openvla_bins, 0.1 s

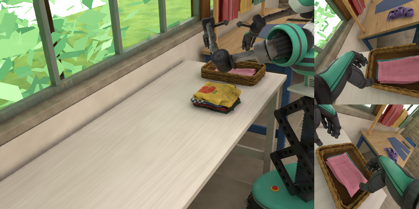R 529 -329 2110, -7 89 45, 1 -45 89, 51, tips 15 14 124, 21 80 125, 4 80 125, -12 80 122, -27 83 110. L 348 -344 2165, 20 88 44, -6 46 -89, 51, tips 14 -14 124, 21 -80 125, 4 -80 125, -13 -81 122, -28 -83 110. Base. Camera 880, -7 -89 -45

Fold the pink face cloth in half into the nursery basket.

131 124 127 128 125 125 152 128 128 128 128 128 128 128 128 128 128 128 128 128 128 128 124 130 113 128 121 125 153 128 128 128 128 128 128 128 128 128 128 128 128 128 128 128 128 128 128
